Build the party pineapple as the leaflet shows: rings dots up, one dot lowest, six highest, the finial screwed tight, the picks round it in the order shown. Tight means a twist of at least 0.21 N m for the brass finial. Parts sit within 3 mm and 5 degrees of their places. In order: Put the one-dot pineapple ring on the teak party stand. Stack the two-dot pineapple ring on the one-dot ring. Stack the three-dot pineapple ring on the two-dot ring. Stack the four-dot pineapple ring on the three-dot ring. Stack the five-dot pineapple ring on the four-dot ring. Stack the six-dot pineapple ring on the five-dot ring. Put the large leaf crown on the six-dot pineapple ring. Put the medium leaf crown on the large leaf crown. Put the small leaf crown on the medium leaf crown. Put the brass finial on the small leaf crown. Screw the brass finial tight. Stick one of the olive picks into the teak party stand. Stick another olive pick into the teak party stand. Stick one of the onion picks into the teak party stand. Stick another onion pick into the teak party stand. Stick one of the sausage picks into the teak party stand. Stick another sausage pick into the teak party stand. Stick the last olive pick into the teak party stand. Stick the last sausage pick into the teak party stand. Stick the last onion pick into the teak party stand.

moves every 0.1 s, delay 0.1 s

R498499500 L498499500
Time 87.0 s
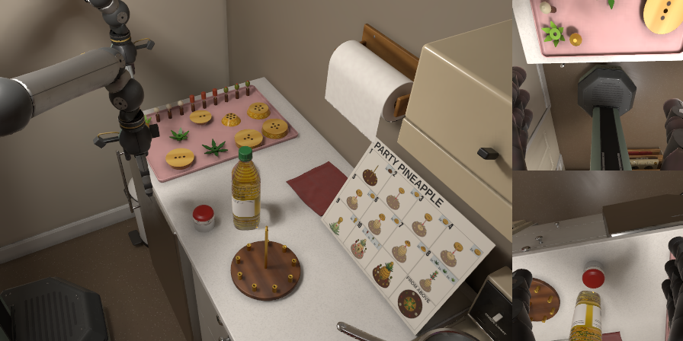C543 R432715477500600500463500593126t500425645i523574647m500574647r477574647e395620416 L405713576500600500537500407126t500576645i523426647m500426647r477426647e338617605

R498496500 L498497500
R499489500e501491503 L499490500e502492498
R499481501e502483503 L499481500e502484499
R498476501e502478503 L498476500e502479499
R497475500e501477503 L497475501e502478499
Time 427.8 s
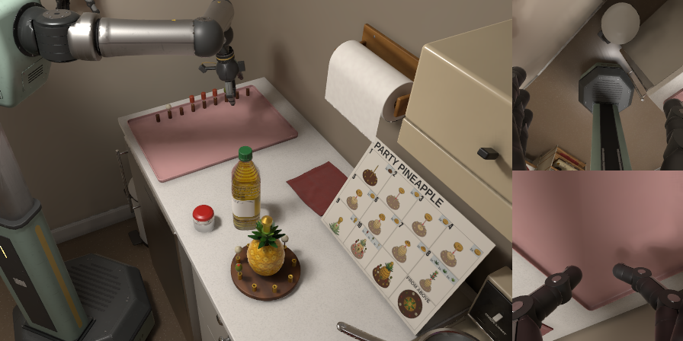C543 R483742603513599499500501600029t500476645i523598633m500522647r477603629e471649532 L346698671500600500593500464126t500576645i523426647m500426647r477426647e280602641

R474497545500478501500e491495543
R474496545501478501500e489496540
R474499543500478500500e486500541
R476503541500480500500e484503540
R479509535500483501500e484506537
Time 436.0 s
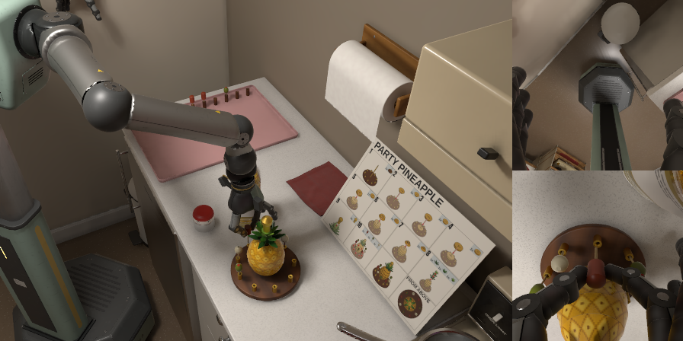C543 R500749459508599493568500573012t500483644i523579645m500513646r477579645e430643448 L346698671500600500593500464126t500576645i523426647m500426647r477426647e280603641

R499500500500500499500
R500501500
R499501500500500499500
R499501501
R499500500500500499500
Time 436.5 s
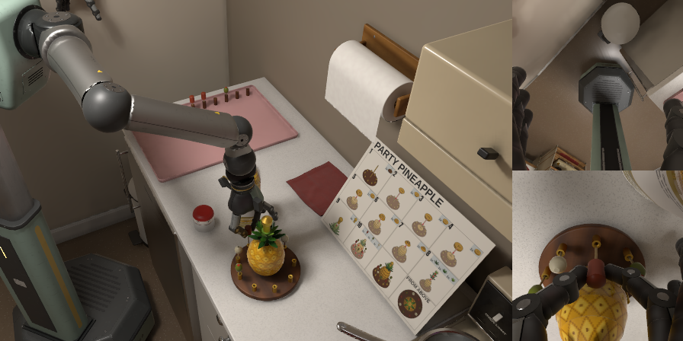C543 R500749459509599493568500573012t500483644i523579645m500513646r477579645e430643448 L346698671500600500593500464126t500576645i523426647m500426647r477426647e280603641

hold
R499501499
R499503500
R498503500
R498504500
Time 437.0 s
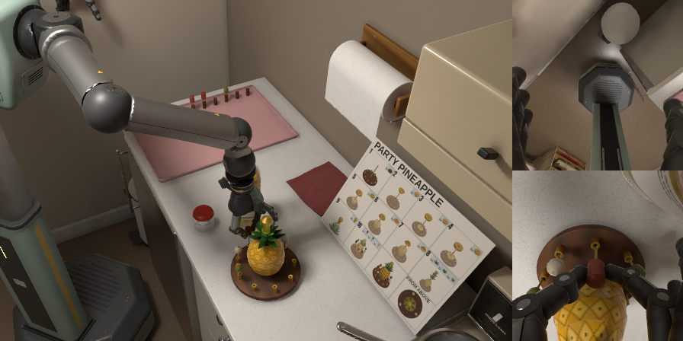C543 R500751459509599493568499573012t500483644i523579645m500513646r477579645e430644448 L346698671500600500593500464126t500576645i523426647m500426647r477426647e280603641

R499506499
R499508499
R499508500
R498508500
hold
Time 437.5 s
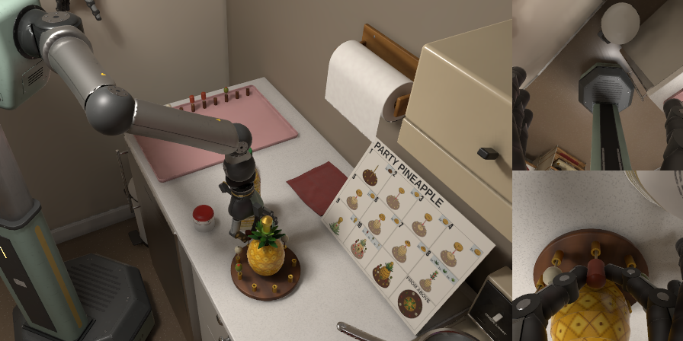C543 R500755459509599492568499573012t500483644i523579645m500513646r477579645e431646449 L346698671500600500593500464126t500576645i523426647m500426647r477426647e280603641

hold
hold
R499499499t500509497m500487495r500499500
Rt500503499m500495499
Rt500499500m500500499r500501500
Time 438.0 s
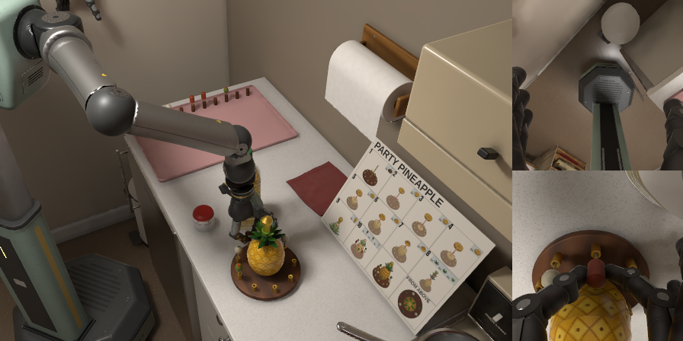C543 R500756459509599492568499573012t500483644i523579645m500513646r477578645e431646449 L346698671500600500593500464126t500576645i523426647m500426647r477426647e280603641

Rm500500499r500501500
Rt500499500m500500499
Rt500499500m500501500
Rt500497500m500502500
Rt500493500i500508496m500508500r500508496
Ri500513492m500507500r500514492
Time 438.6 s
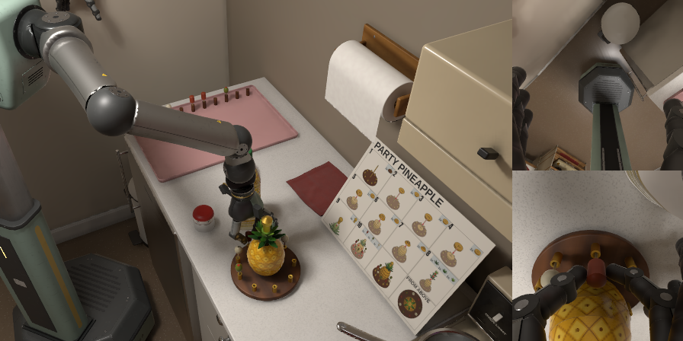C543 R500756459509599492568499573017t500480645i523579645m500516647r477579645e431646449 L346698671500600500593500464126t500576645i523426647m500426647r477426647e280603641

Rt500496500i500512492r500517490
R498497500t500499500i500510493r500513491
R498487499i500512491r500510492
R499474499t500501500r500507494
R499460499i500506495e494484497
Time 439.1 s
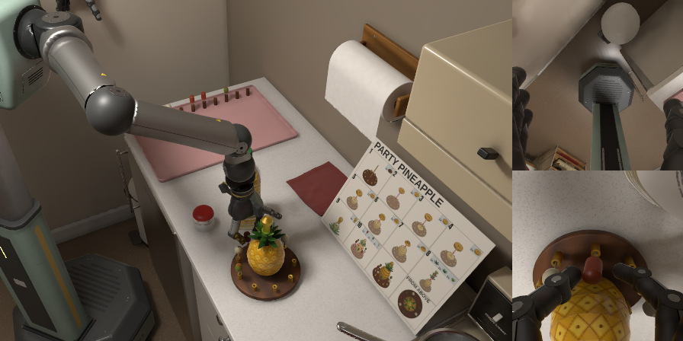C543 R500754459509599493568499573030t500475645i523596635m500522647r477598633e430645448 L346698671500600500593500464126t500576645i523426647m500426647r477426647e280603641

R500451501500498500500i500503497e493481497
R507451508500492501500e504474505
R515453516501485502500e514468513
R523460525502478502500e522472519
R528465530502474502500e528475525
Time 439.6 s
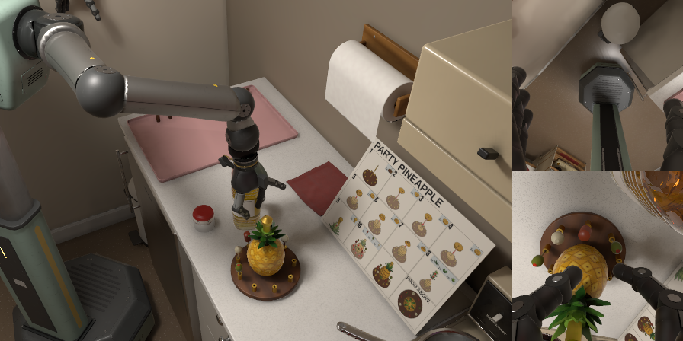C543 R503730463509599494559499581029t500476645i523602629m500523647r477602630e430632449 L345698671500600500593500464126t500576645i523426647m500426647r477426647e280603641

R529468532502472503500e530476530
R527469535502471502500
R520476540501470501500
R514481545501468499500e520486526
R507490549500468498500e515488522
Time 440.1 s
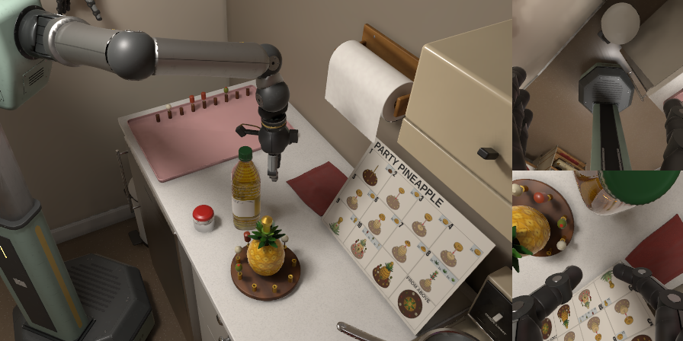C543 R518714482506600501510498599029t500476645i523602629m500523647r477602630e444622463 L346698671500600500593500464126t500576645i523426647m500426647r477426647e280603641

R502498553500468497500
R498504553500470496500
R494508552500471496500
R491511550500472495500
R489513549500474495500
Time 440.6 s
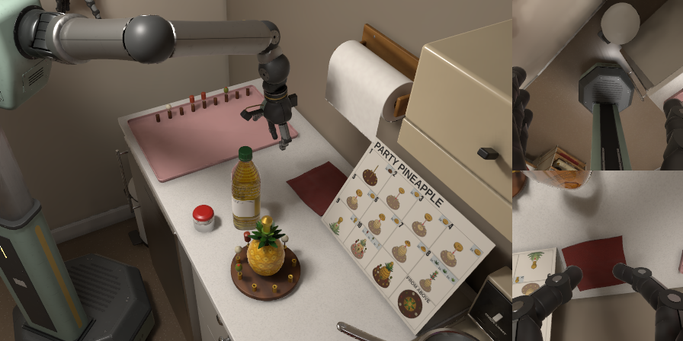C543 R519714511508600505453499588029t500476645i523602629m500523647r477602630e450619472 L346698671500600500593500464126t500576645i523426647m500426647r477426647e280603641

R487514549500474495500
R485515548500475495500
R484517549501475495500
R484517548501475495500
R483516548500474495500
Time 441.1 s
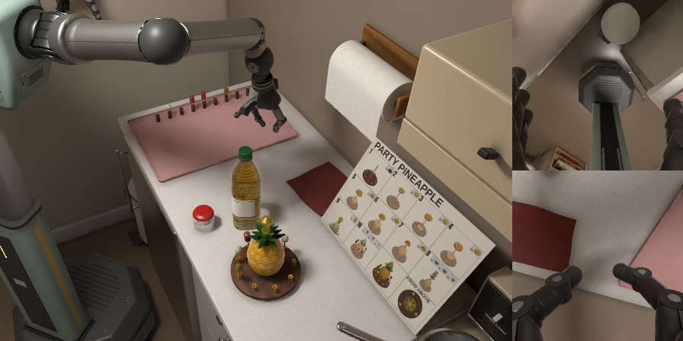C543 R513723538513599510417505556029t500476645i523602629m500523647r477602630e456624479 L346698671500600500593500464126t500576645i523426647m500426647r477426647e280603641

R481516546500474495500
R479515546500474495500
R476515546500473495500
R474514544499472496500
R471514542499472496500
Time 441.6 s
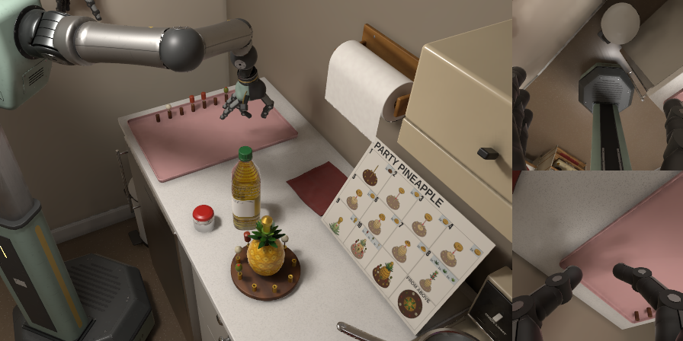C543 R503732564515597517401513510029t500476645i523602629m500523647r477602630e463634488 L346698671500600500593500464126t500576645i523426647m500426647r477426647e280603641

R468513540498472497500
R465511538498472497500
R464509538498473498500
R464507539497475500500e507532536
R465505542497477501500e505533543
